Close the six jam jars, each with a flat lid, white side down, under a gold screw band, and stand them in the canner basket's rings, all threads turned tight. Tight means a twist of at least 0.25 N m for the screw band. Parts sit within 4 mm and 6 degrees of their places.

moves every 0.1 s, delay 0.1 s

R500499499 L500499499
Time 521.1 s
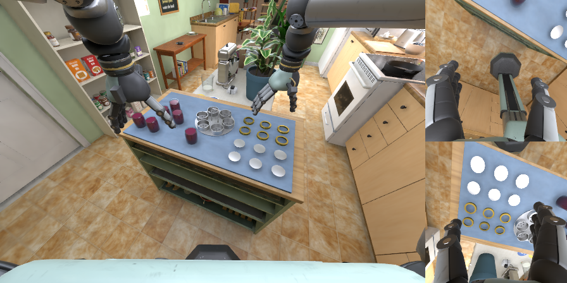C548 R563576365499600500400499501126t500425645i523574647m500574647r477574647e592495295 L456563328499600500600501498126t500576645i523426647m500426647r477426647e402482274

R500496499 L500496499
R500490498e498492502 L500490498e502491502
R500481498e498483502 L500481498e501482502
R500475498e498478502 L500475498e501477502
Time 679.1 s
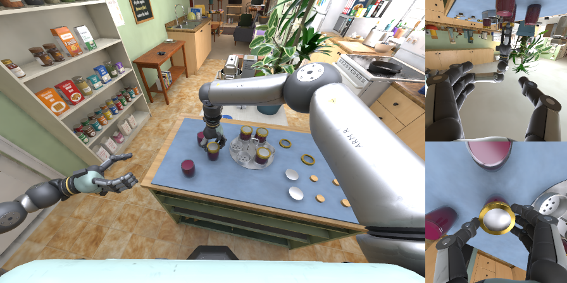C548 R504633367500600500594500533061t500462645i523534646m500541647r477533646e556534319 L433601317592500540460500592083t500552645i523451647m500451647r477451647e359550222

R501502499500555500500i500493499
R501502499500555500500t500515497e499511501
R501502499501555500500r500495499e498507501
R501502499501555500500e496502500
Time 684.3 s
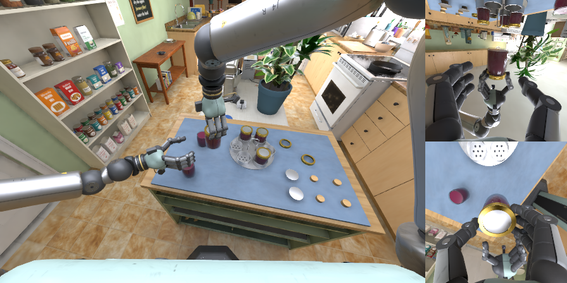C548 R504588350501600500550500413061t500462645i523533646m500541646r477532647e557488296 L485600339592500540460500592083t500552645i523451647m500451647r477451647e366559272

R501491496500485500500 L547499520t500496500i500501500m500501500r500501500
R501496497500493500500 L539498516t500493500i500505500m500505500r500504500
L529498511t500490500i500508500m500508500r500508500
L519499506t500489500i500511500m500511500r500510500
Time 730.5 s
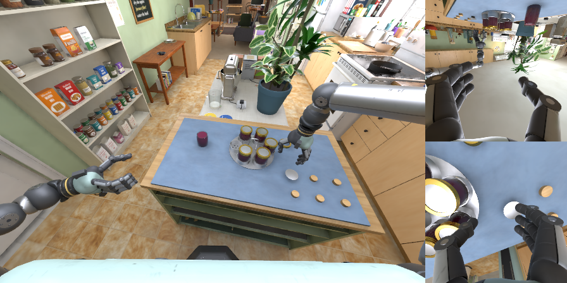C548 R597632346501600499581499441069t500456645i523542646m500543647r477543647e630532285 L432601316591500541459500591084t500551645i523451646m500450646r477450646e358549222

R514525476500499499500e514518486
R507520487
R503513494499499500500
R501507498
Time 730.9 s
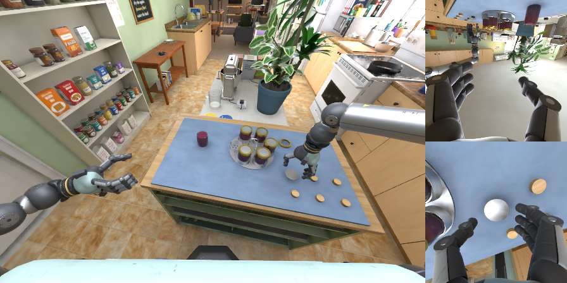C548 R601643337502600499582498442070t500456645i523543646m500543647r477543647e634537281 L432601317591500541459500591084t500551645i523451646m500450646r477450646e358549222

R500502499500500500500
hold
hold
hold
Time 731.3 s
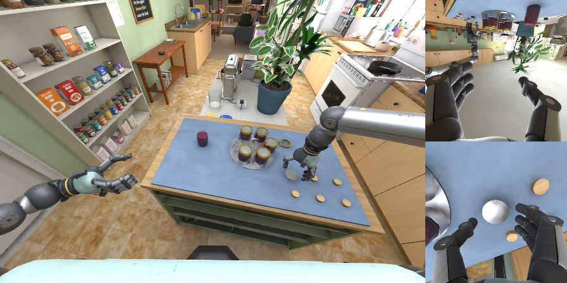C548 R602643337502600499582498442070t500456645i523543646m500543647r477543647e634538281 L432601317591500541459500591084t500551645i523451646m500450646r477450646e358549222

R500504499
R500509500e499509503
R500514500e500515503
R501517500t500501500i500498500m500498500r500498500e499513504 Le500503499
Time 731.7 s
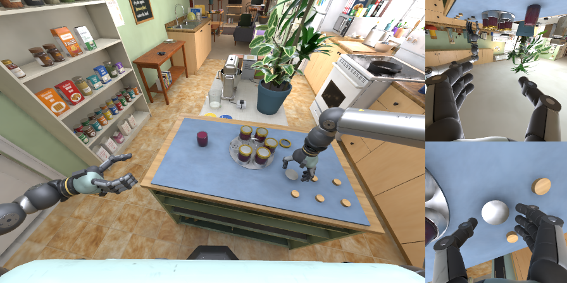C548 R601646337502600499582498442070t500456645i523543646m500543647r477543647e634541282 L432601317591500541459500591084t500551645i523451646m500450646r477450646e358549222

R501514499t500505500i500495500m500495500r500495500
R500508499
R500503499i500495500m500495500r500495500
Rt500505500i500496500m500495500r500496500
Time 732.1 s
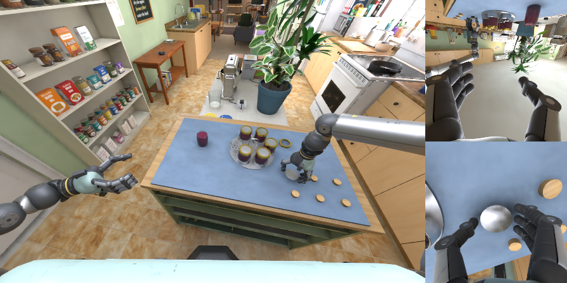C548 R601651337502600499582498442062t500459645i523539646m500539647r477539647e633543283 L432601317591500541459500591084t500551645i523451646m500450646r477450646e358550221

R501500499t500502500i500499500m500499500r500499500
Rt500502500i500499500m500499500r500499500
Rm500499500
hold
R500498499
R500492499r500499500
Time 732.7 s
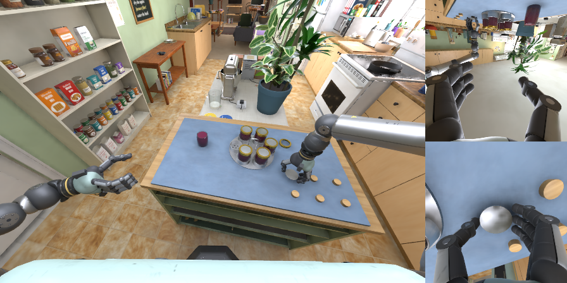C548 R602651337502600499582498442059t500461645i523536646m500537647r477536647e633543283 L432601317591500541459500591084t500551645i523451646m500450646r477450646e358550221

R500483499500499500500i500499500
R500467499500498500500
R500454499500498500500m500498500
R500449499500498500500t500502500
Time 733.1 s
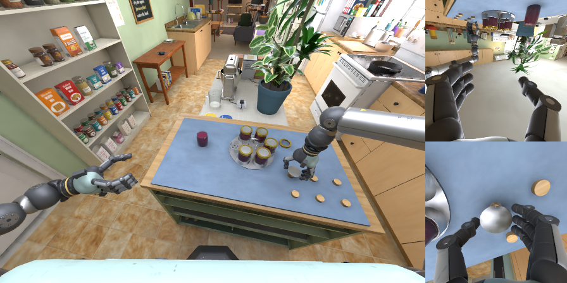C548 R601638337502600499583498444059t500461645i523536646m500537647r477536647e635538280 L432601316591500541459500591084t500551645i523451646m500450646r477450646e358550221

R500451499500498500500e501479493
R500462500500498500500e498478496
R500477499e497484499
R500489499e497491501
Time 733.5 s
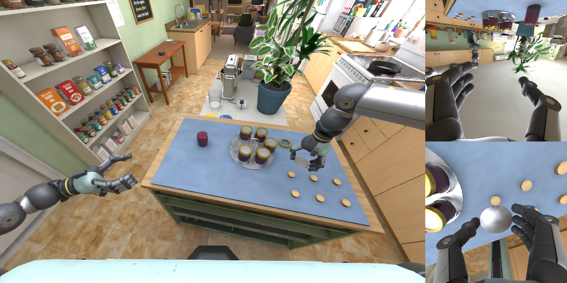C548 R601622337502600500584498446058t500461645i523536646m500537647r477536647e635531277 L432601317591500541459500591084t500551645i523451646m500450646r477450646e358550221

hold
R501500499
hold
hold
hold
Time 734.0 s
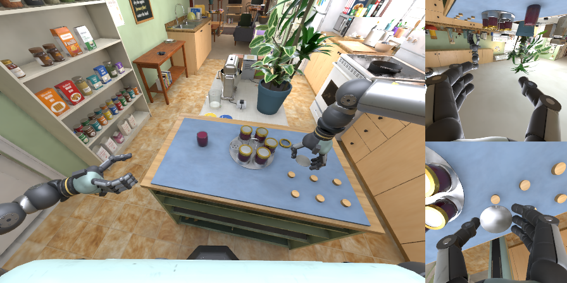C548 R602622337502600499584498446058t500461645i523536646m500537647r477536647e635529277 L432601317591500541459500591084t500551645i523451646m500450646r477450646e358550221

B500500504
B500500516
B500500533
B500501549
B500501560
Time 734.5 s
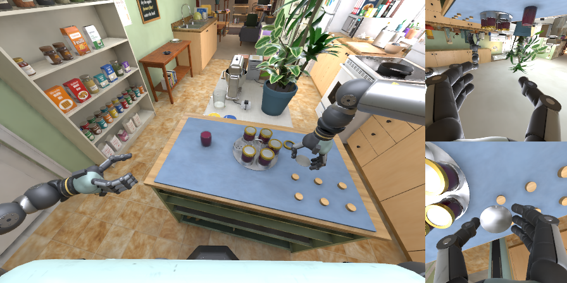C548 R601622337502600499584498446058t500461645i523536646m500537647r477536647e633530280 L432601317591500541459500591084t500551645i523451646m500450646r477450646e358550218

B500501566
B500501565
B500501561
B500500550
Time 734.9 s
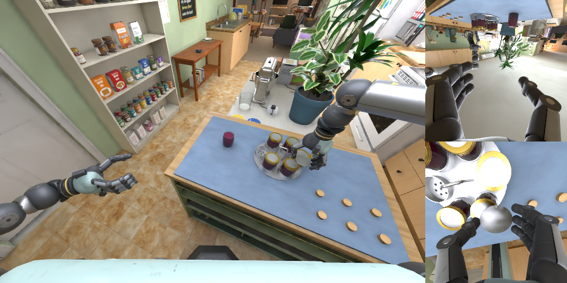C548 R602622337502600499584498446058t500461645i523536646m500537647r477536647e634529280 L432601317591500541459500591084t500551645i523451646m500450646r477450646e358549218

B500500537
B500500520
hold
R501499499500500501500
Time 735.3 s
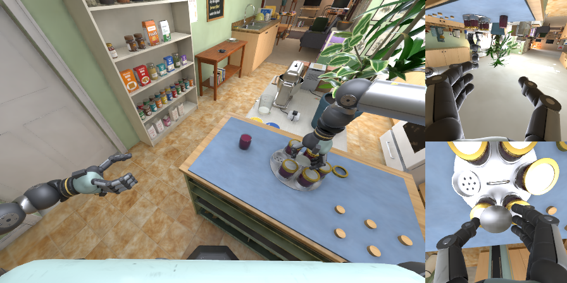C548 R602622337502600499584498446058t500461645i523536646m500537647r477536647e635529277 L432601317591500541459500591084t500551645i523451646m500450646r477450646e359550221

hold
R501499499
hold
hold
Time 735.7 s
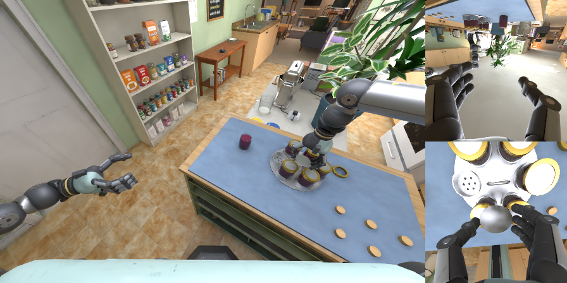C548 R602621337501600499584498446058t500461645i523536646m500537647r477536647e635530277 L432601317591500541459500591084t500551645i523451646m500450646r477450646e358550221

R495497503
R488495508
R475497517
R464500525
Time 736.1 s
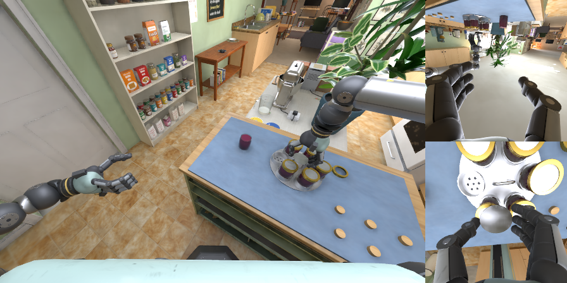C548 R596620342501600499584498446058t500461645i523536646m500537647r477536647e631528282 L432601317591500541459500591084t500551645i523451646m500450646r477450646e358550222

R457503531
R454504532
R454505532
R455506532e455500535
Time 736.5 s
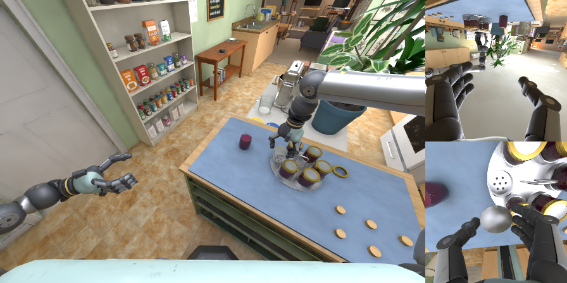C548 R577622355502600498584498446058t500461645i523536646m500537647r477536647e616528299 L432601316591500541459500591084t500551645i523451646m500450646r477450646e358549221

R455506532
R456506532
R456506531
R459506529
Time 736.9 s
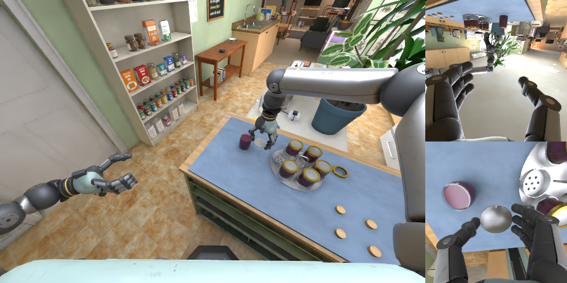C548 R558625370501600498584498446058t500461645i523536646m500537647r477536647e595530312 L432601316591500541459500591084t500551645i523451646m500450646r477450646e358549221

R468504523
R478502516
R489501508
R496500503
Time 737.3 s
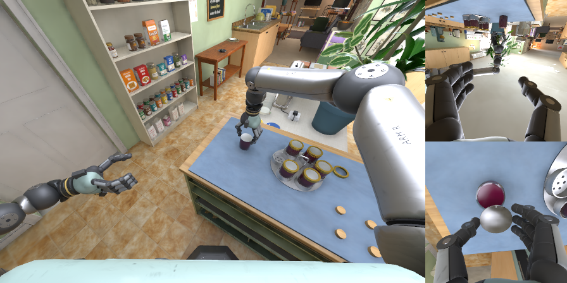C548 R547627378501600498584498446058t500461645i523536646m500537647r477536647e581533317 L432601316591500541459500591084t500551645i523451646m500450646r477450646e359549220

hold
R500499499
hold
hold
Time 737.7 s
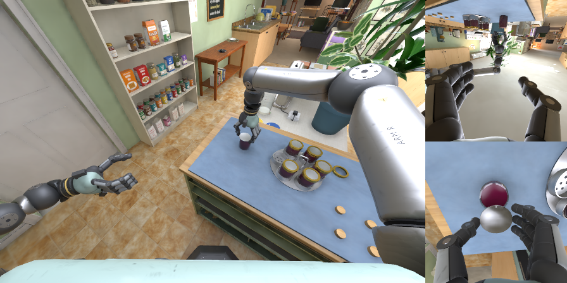C548 R546627378501600499584498446058t500461645i523536646m500537647r477536647e580533317 L432601316591500541459500591084t500551645i523451646m500450646r477450646e359549221

R505501505
R509503511
R511507515
R511511516
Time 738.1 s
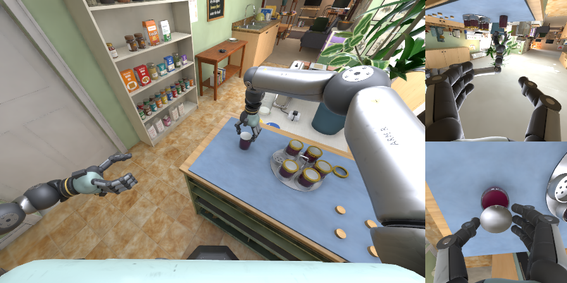C548 R549629383501600499584498446058t500461645i523536646m500537647r477536647e577535318 L432601316591500541459500591084t500551645i523451646m500450646r477450646e359549221

R507512510
R503510502
R502505498
R502502498
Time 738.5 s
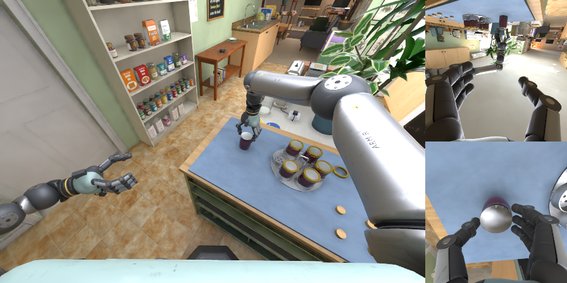C548 R551633386501600499584498446058t500461645i523536646m500537647r477536647e574539319 L432601316591500541459500591084t500551645i523451646m500450646r477450646e359549220

Rt500501500m500499500
Rt500499500m500501500
R500500498i500501500r500501500
Rt500498500i500502500m500501500r500502500
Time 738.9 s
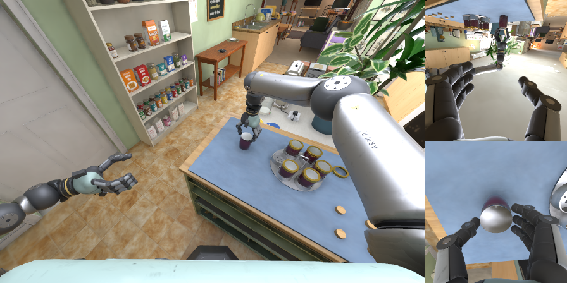C548 R551633386501600499584498446060t500461645i523536646m500538647r477536647e574539319 L432601316591500541459500591084t500551645i523451646m500450646r477450646e359549221

Rt500498500m500502500
Rt500496500i500504500m500504500r500504500
Rt500493500i500508500m500507500r500508500
Rt500491500i500510500m500509500r500510500
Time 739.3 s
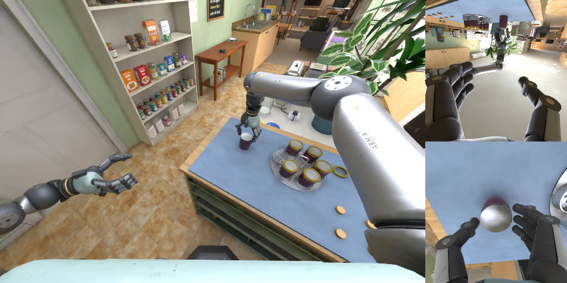C548 R551633386501600499584498446066t500458645i523540647m500542647r477540647e574539319 L432601316591500541459500591084t500551645i523451646m500450646r477450646e359549221

Rm500506500
Ri500505500
hold
R501496499
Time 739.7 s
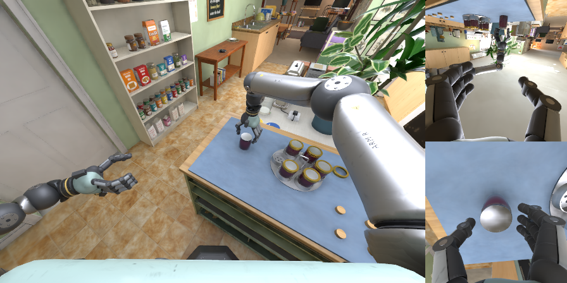C548 R551633386501600499584498446078t500451645i523547647m500547647r477547647e574539319 L432601316591500541459500591084t500551645i523451646m500450646r477450646e359549221

R501490499500501500500
R506484497500503500500
R514482493500504500500
R527483489500504501500
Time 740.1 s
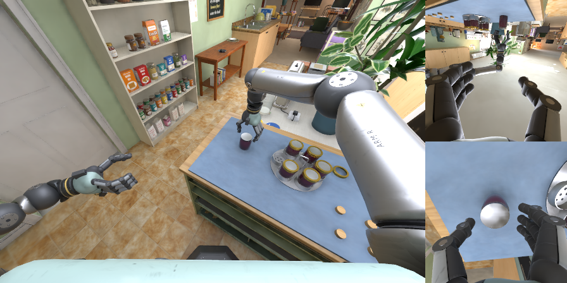C548 R553628385501600499582498443079t500451645i523548647m500547647r477547647e578535318 L432601316591500541459500591084t500551645i523451646m500450646r477450646e359549220

R540487484500505501500
R549490481500507500500
R551493480500507500500
R551495480500507500500
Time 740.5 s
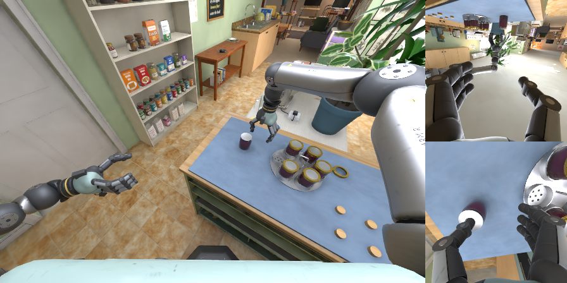C548 R571624378501600499577499436079t500451645i523548647m500547647r477547647e596531312 L432601316591500541459500591084t500551645i523451646m500450646r477450646e358549221

R551496480500507500500
R551497480500507500500
R551498480500507500500
R550499480500506500500e528497479
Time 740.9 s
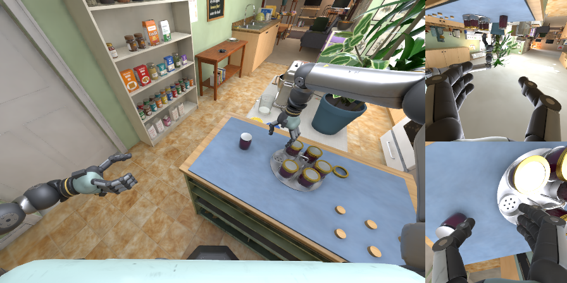C548 R593622369500600499570499428079t500451645i523548647m500547647r477547647e613530302 L432601316591500541459500591084t500551645i523451646m500450646r477450646e358549221

R551499480500506500500
R551499480500507500500
R550500481500507500500
R551500481500507500500
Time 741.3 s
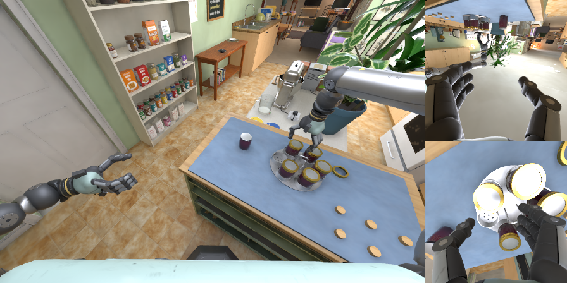C548 R615623361500600500562500422079t500451645i523548647m500547647r477547647e624530291 L432601316591500541459500591084t500551645i523451646m500450646r477450646e358549221

R551501480500507500500
R550502480500507500500
R550504480500507500500
R550506480500507500500
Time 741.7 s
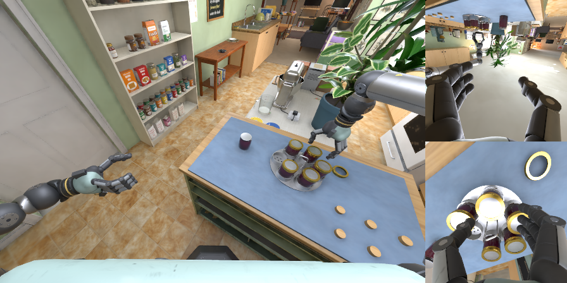C548 R636624353500600500554500416079t500451645i523548647m500547647r477547647e632533283 L432601316591500541459500591084t500551645i523451646m500450646r477450646e358549221

R549510481500507500500
R546514482501506499500
R544519483501506499500
R538523485500506499500
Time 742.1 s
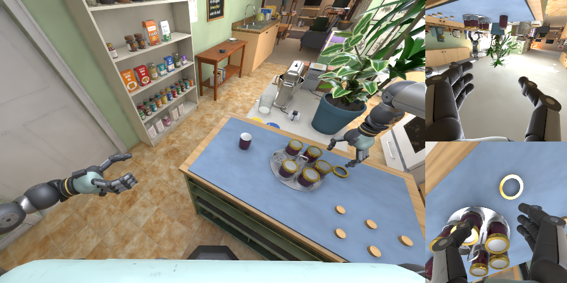C548 R657630346500600500545500411079t500451645i523548647m500547647r477547647e636537278 L432601317591500541459500591084t500551645i523451646m500450646r477450646e358550221

R529527489500506500500
R520528491500505500500
R510524495500504499500
R503517498e500514503
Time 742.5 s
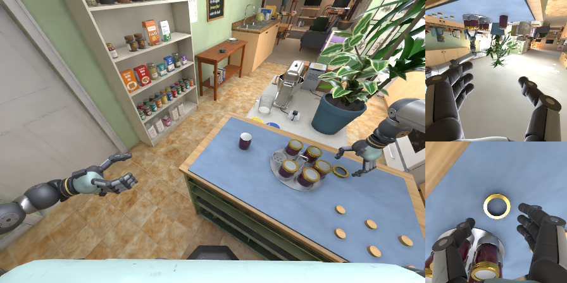C548 R666642342499600500538500408079t500451645i523548647m500547647r477547647e635544279 L432601317591500541459500591084t500551645i523451646m500450646r477450646e358550221

R501510498501501500500e500512500
R500504498
R500500499
hold
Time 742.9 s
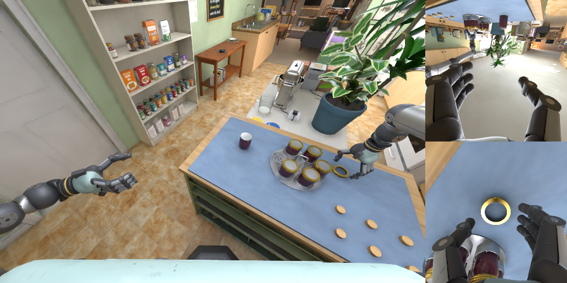C548 R666644342499600500537501407079t500451645i523548647m500547647r477547647e636546279 L432601317591500541459500591084t500551645i523451646m500450646r477450646e358549221

hold
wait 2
R499498499
hold
R499499500
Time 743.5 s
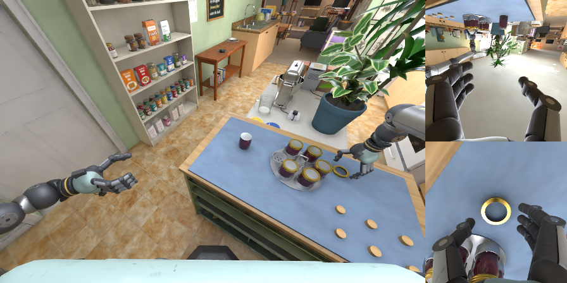C548 R666644342499600500538501407079t500451645i523548647m500547647r477547647e636546279 L432601317591500541459500591084t500551645i523451646m500450646r477450646e358549221

hold
R499499499
hold
R500503499
R500509499t500502500i500498500m500499500r500499500
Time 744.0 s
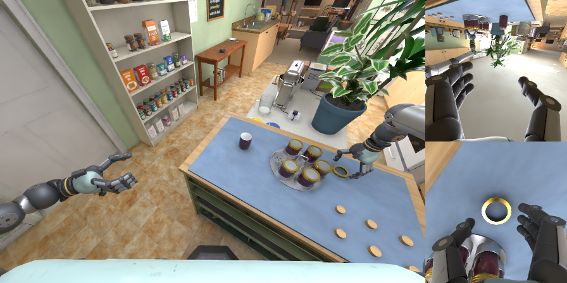C548 R666645342499600500537501407079t500451645i523548647m500547647r477547647e636546279 L432601317591500541459500591084t500551645i523451646m500450646r477450646e358549221

R500516500500500499500t500506500i500495500m500495500r500495500
R500519499t500509500i500491500m500492500r500492500
R500515499t500511500i500489500m500489500r500489500
R500509499i500488500m500488500r500488500
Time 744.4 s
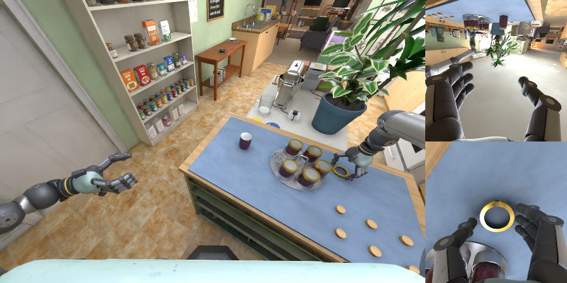C548 R666652342500600500538500407065t500458645i523540647m500541647r477541647e635550281 L432601317591500541459500591084t500551645i523451646m500450646r477450646e358549221

Rt500504500i500495500m500494500r500490500
Rt500508498r500498499
Rt500519496i500495499m500491499r500496499
R500501499t500528493i500490498m500486498r500492498
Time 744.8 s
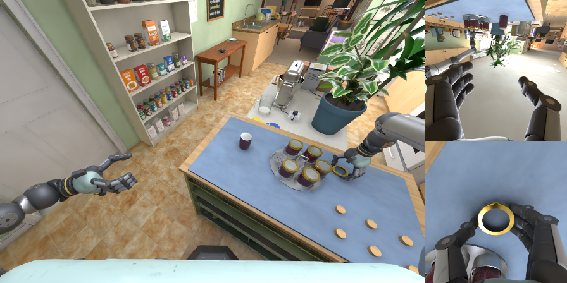C548 R666653343500600500537500407062t500461645i523535647m500540647r477534646e635551281 L432601317591500541459500591084t500551645i523451646m500450646r477450646e358549221

Rt500526494m500484497r500490498
R500500498t500528492i500486497m500479496r500486497
R500499498m500478496
R500493498500498500500t500528493
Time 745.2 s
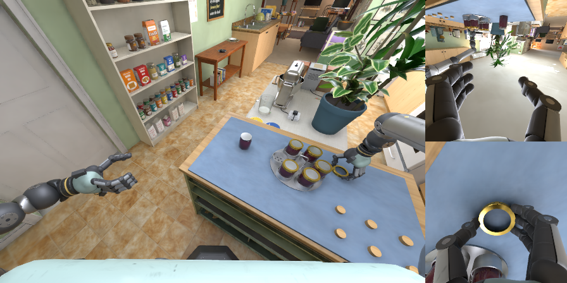C548 R666653342500600500537500407060t500462645i523534646m500540647r477533646e635551281 L432601317591500541459500591084t500551645i523451646m500450646r477450646e358549221

R499485499500496500500
R496471500500491500500
R493460501500487500500
R486455504500485500500
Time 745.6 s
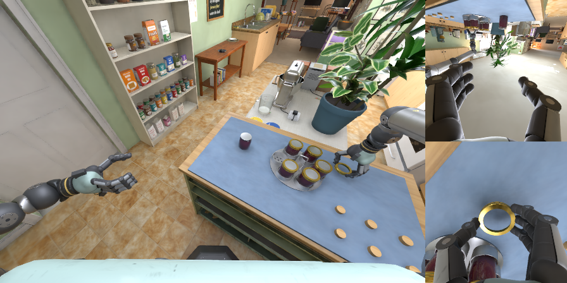C548 R665642343501600500549500413060t500462645i523534646m500540647r477533646e636545279 L432601316591500541459500591084t500551645i523451646m500450646r477450646e358549221

R478457507500485500500
R469465511499485501500
R462474514499485501500
R455483516500484500500
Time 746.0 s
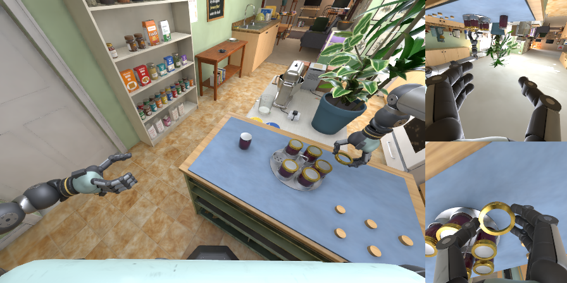C548 R652627348500600500567500426060t500462645i523534646m500540647r477533646e635537279 L432601317591500541459500591084t500551645i523451646m500450646r477450646e358549221

R451490517500483500500
R449494517500483500500
R449495517500483500500
R449495517500483501500e482492522
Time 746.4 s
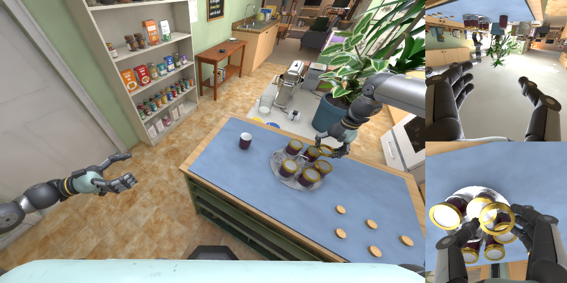C548 R628624357501600500586499448060t500462645i523534646m500540647r477533646e631534284 L432601317591500541459500591084t500551645i523451646m500450646r477450646e358549221

R449495518500483501500e479491524
R450495518500483500500
R449496517500483500500
R449495517500483501500
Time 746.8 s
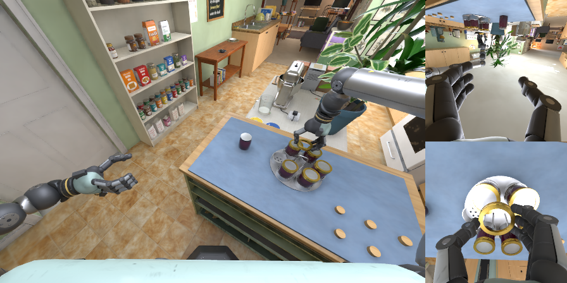C548 R609623364501600500595499469060t500462645i523534646m500540647r477533646e622531294 L432601316591500541459500591084t500551645i523451646m500450646r477450646e358550221

R451495517500483501500
R450495518500483501500
R450496518500483500500
R450497517500483500500
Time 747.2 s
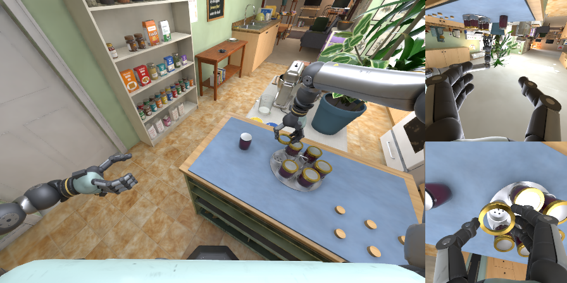C548 R587621372500600500600500494060t500462645i523534646m500540647r477533646e609530304 L432601316591500541459500591084t500551645i523451646m500450646r477450646e358549221

R450498518500483500500
R450499518500483501500
R451501517501483501500
R453504516501484500500
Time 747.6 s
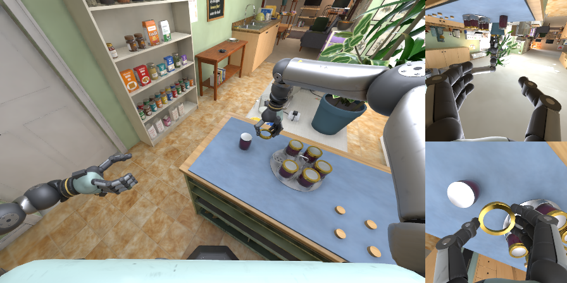C548 R566621380500600500598500519060t500462645i523534646m500540647r477533646e592530313 L432601316591500541459500591084t500551645i523451646m500450646r477450646e359549221

R458506514500485500500
R469508511500489500500
R480510507501492500500
R492509502501495500500
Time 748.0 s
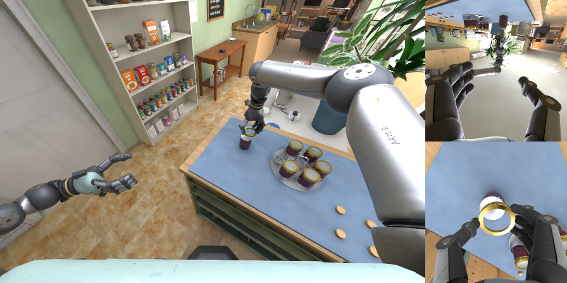C548 R551625386501600500593499537060t500462645i523534646m500540647r477533646e577533318 L432601316591500541459500591084t500551645i523451646m500450646r477450646e359549221

R499506499
R501502499500499501500
hold
hold
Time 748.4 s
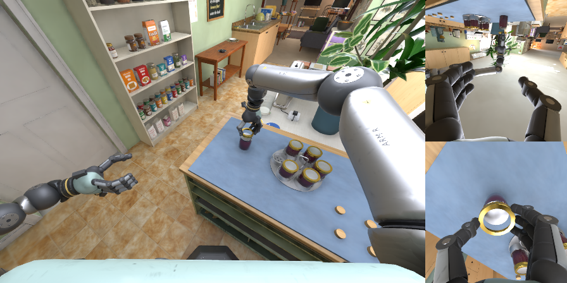C548 R550627386500600500592500539060t500462645i523534646m500540647r477533646e575534318 L432601316591500541459500591084t500551645i523451646m500450646r477450646e358549221

hold
R501499498
hold
R501501497
